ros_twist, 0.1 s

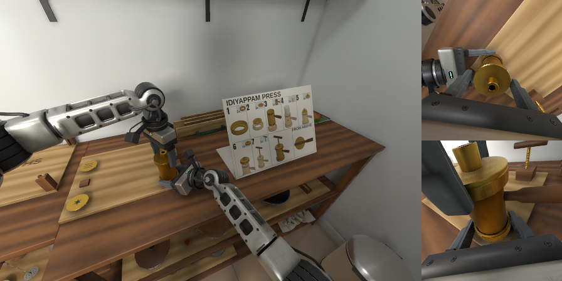R 483 215 28, 31 86 -41, 94 -34 0, 69. L 484 219 121, 0 0 -100, 54 84 1, 81. Base. Camera 126 12 480, 79 11 -61, 14 -99 0

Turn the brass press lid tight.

right_twist: {linear: {x: 0.000, y: 0.000, z: 0.000}, angular: {x: 0.00, y: 0.00, z: 0.00}}
right_gripper: {position: 0.059}
left_twist: {linear: {x: 0.000, y: 0.000, z: 0.000}, angular: {x: 0.00, y: 0.00, z: 1.87}}
left_gripper: {position: 0.081}
cmd_vel: {linear: {x: 0.000, y: 0.000}, angular: {z: 0.00}}
